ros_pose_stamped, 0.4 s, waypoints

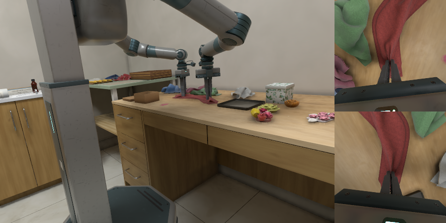R 604 -88 752, 0 0 -100, 83 -56 0, 3. L 638 155 753, 0 1 -100, -93 -36 0, 7. Base. Camera -282 -832 962, 60 77 -23, 77 -63 -9
right_pose: {position: {x: 0.6039, y: -0.0883, z: 0.7524}, orientation: {x: 0.883, y: 0.469, z: -0.001, w: 0.002}}
right_gripper: {position: 0.0032}
left_pose: {position: {x: 0.6377, y: 0.1549, z: 0.7526}, orientation: {x: -0.826, y: 0.564, z: 0.003, w: 0.001}}
left_gripper: {position: 0.0065}
base: {forward: 0.0000, left: 0.0000, turn_left: 0.000}

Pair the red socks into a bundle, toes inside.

right_pose: {position: {x: 0.6035, y: -0.0882, z: 0.7492}, orientation: {x: 0.883, y: 0.470, z: -0.001, w: 0.002}}
right_gripper: {position: 0.0007}
left_pose: {position: {x: 0.6377, y: 0.1544, z: 0.7493}, orientation: {x: -0.826, y: 0.564, z: 0.003, w: 0.002}}
left_gripper: {position: 0.0074}
